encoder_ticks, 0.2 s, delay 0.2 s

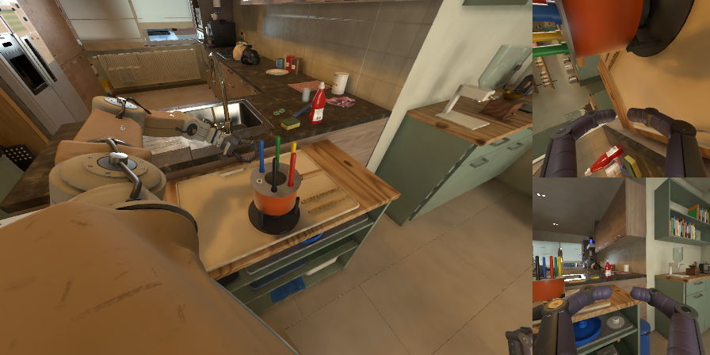R joints -5 33 -14 111 -17 21 125, 429 -159 225, 66 71 24, 74 -67 -6, 23, tips 0 -20 130, 0 19 130. L joints 62 86 -91 67 -10 52 53, 430 555 152, 67 -55 -51, -26 46 -85, 14, tips 0 16 130, 0 -15 130. Torso joints 535. Base. Head 50 42. Camera 71 66 591, 47 57 -67, 77 -64 0
1992,2423,1893,3310,1860,2281,3469,23,0,-20,130,0,19,130,2751,3027,1015,2813,1935,2638,2648,14,0,16,130,0,-15,130,535,0,0,2048,2619,2529

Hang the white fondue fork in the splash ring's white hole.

1992,2423,1893,3310,1860,2282,3470,23,0,-20,130,0,19,130,2791,3042,989,2836,1821,2469,2265,14,0,16,130,0,-14,130,535,0,0,2048,2617,2528
